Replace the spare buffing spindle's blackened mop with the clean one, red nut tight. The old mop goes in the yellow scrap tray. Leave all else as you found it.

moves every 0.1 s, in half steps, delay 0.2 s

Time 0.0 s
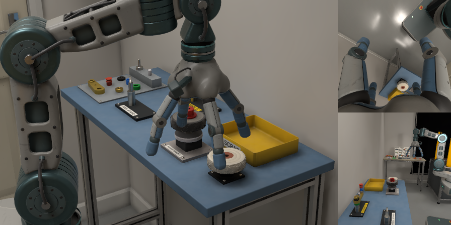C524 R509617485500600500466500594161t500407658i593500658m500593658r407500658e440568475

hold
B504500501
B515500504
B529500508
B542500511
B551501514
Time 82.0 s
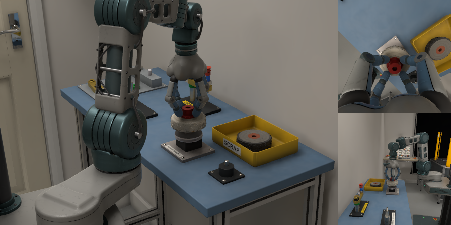C524 R506654608500600500572500431045t500468657i532500657m500532657r468500657e472570548

R500498498500388500500
R500500498500388502500
R500500500500388502500
R500500500500390500500
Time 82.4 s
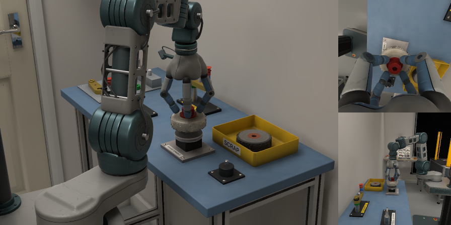C524 R507654608501600500600499506045t500468657i532500657m500532657r468500657e475570546

R500500500500390500500
R500498500500388500500
R500498500500388500500
R500500500500390500500
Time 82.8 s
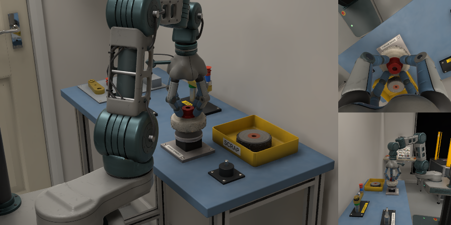C524 R506654608500600500564500577045t500468657i532500657m500532657r468500657e478571544

R500500500500390500500
R500500500500388500500
R500498500500388500500
R500500500500390500500
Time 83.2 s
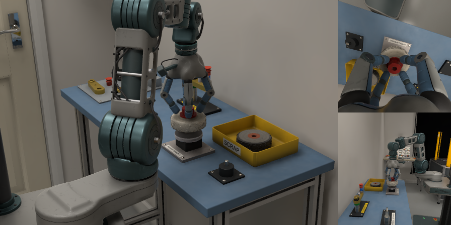C524 R506654608500600500487500599045t500468657i532500657m500532657r468500657e481571543

R500500500500390500500
R500500500500388500500
R500498498500400500500
R500500498500420500500
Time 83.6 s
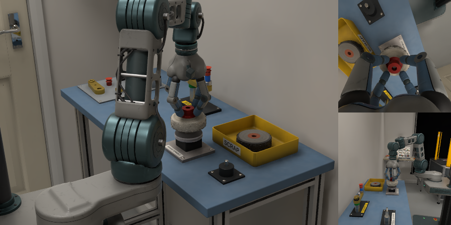C524 R506654608500600500418500557045t500468657i532500657m500532657r468500657e483572542

R500500500500448500500
R500500500500476500500
hold
hold
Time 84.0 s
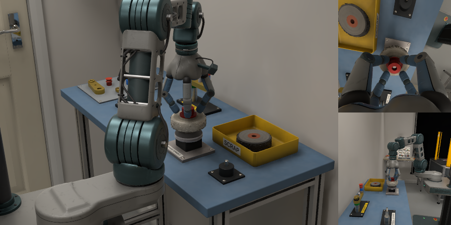C524 R506654608500600500400500501045t500468657i532500657m500532657r468500657e484572541

hold
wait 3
R500502500
hold
R500500500
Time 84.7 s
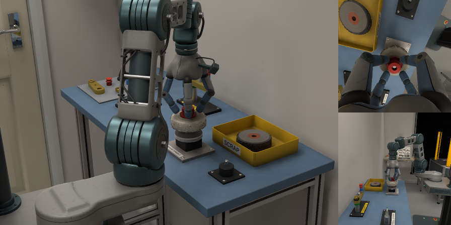C524 R506654608500600500400500499045t500468657i532500657m500532657r468500657e484572541

hold
Rt500512500i489500500m500488500r512500500
R500502500
Rt500505500i495500500m500495500r505500500
R500502500t500506496i490500495m500491495r509500495
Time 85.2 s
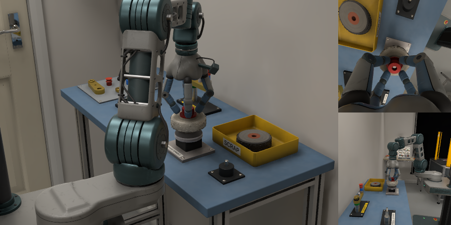C524 R506654608500600500400500499034t500474658i527500657m500527658r473500658e484572541

R500504500500504500500t500516490i476500486m500476485r524500486
R500502500500508500500t500524485i465500476m500465476r535500476
R500500500500524500500t500524486i465500477m500465477r535500477
R500500500500546500500i465500477
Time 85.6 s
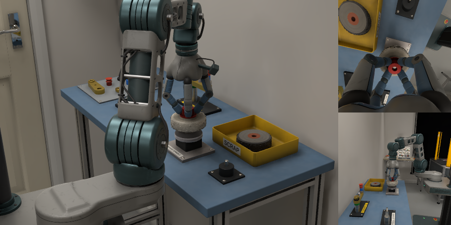C524 R506654608500600500400500501028t500476656i524500656m500523656r477500656e485572541

R500498500500570500500
R500498500500594500500
R500498500500608500500
R500498500500612500500
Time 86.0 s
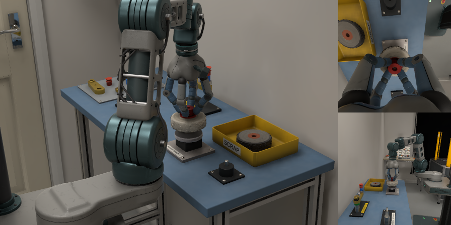C524 R507654608500600500408500540027t500477656i523500656m500523656r477500656e484572542

R500498500500612500500
R500498500500612500500
R500498500500612500500
R500498500500614500500
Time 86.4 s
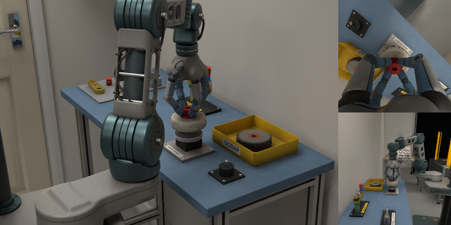C524 R507654608500600500467500594027t500477656i523500656m500523656r477500656e482571543

R500498500500614500500
R500498500500612500500
R500500500500612500500e493498505
R500500500500612500500
